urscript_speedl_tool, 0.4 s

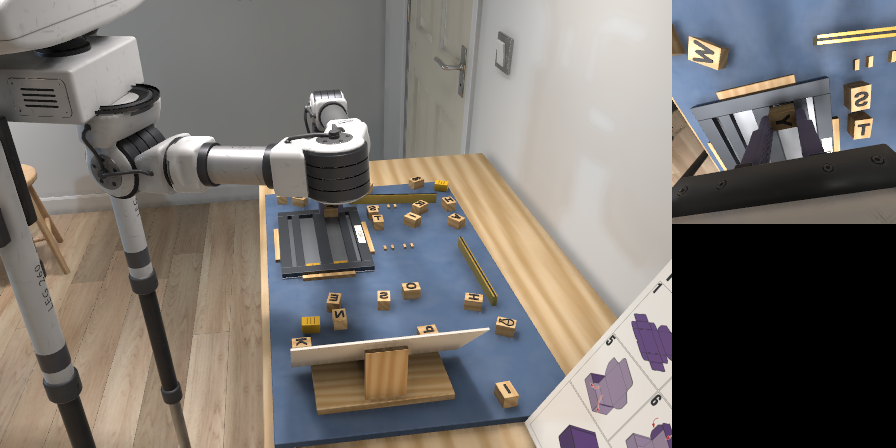R -27 627 1155, 0 100 0, 99 0 12, 29. Base. Camera 677, -1 50 86, 100 3 0

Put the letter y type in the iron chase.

speedl(in_tool([0.005, 0.000, 0.017, 0.00, 0.00, 0.00]), a=5)
rq_move(202)
set_base([0.000, 0.000, 0.000])
